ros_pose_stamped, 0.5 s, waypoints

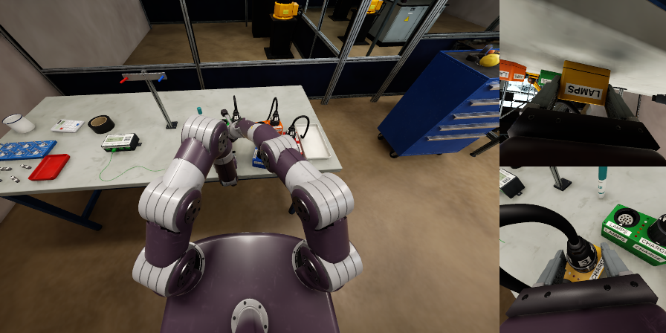R 641 139 93, 49 59 -65, 77 -64 0, 66. L 543 116 40, 85 19 -50, -24 97 -2, 79. Camera 16 -1 696, 58 -1 -82, -2 -100 0
right_pose: {position: {x: 0.6406, y: 0.1390, z: 0.0933}, orientation: {x: -0.821, y: -0.386, z: -0.380, w: 0.179}}
right_gripper: {position: 0.0657}
left_pose: {position: {x: 0.5434, y: 0.1162, z: 0.0396}, orientation: {x: -0.109, y: 0.858, z: 0.050, w: 0.499}}
left_gripper: {position: 0.0789}

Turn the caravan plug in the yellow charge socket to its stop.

right_pose: {position: {x: 0.6416, y: 0.1399, z: 0.0923}, orientation: {x: -0.727, y: -0.541, z: -0.336, w: 0.256}}
right_gripper: {position: 0.0257}
left_pose: {position: {x: 0.5434, y: 0.1163, z: 0.0396}, orientation: {x: -0.108, y: 0.858, z: 0.053, w: 0.499}}
left_gripper: {position: 0.0689}
